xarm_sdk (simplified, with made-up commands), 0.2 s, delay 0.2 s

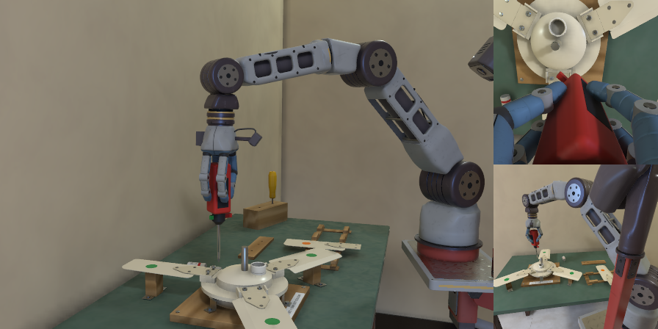R 881 350 1063, 2 2 -100, 13 99 3, 17, tips 19 -15 144, 18 18 145, -18 18 146, -18 -17 145. Base. Camera 702 1385 1264, 11 -99 -13, -99 -11 0
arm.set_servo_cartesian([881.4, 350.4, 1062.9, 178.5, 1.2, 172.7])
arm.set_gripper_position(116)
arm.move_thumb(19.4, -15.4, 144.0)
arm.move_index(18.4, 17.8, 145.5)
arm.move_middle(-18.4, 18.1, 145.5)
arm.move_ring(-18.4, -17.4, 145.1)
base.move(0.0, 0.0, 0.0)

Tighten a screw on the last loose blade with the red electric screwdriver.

arm.set_servo_cartesian([910.9, 323.6, 1050.9, 178.5, 1.2, 168.2])
arm.set_gripper_position(16)
arm.move_thumb(17.9, 21.0, 119.4)
arm.move_index(18.4, -34.5, 103.2)
arm.move_middle(-18.4, -34.0, 103.3)
arm.move_ring(-16.4, 34.2, 103.2)
base.move(-0.1, 0.0, 0.0)
